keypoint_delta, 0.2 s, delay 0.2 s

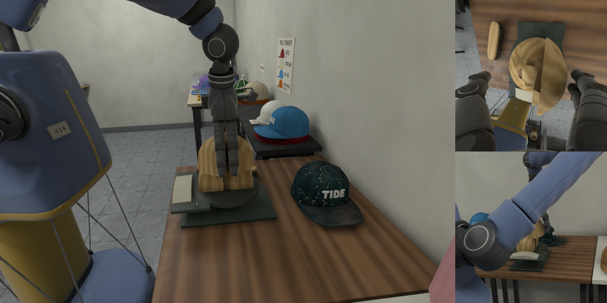R -19 269 596, -1 98 18, 11 18 -98, 152, tips 0 -91 177, 15 88 178, -15 89 178. Base. Camera 469, -1 42 91, 100 3 0

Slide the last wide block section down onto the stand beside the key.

R499511516499499503499502504t500500500i500500500m500500500 B500500500
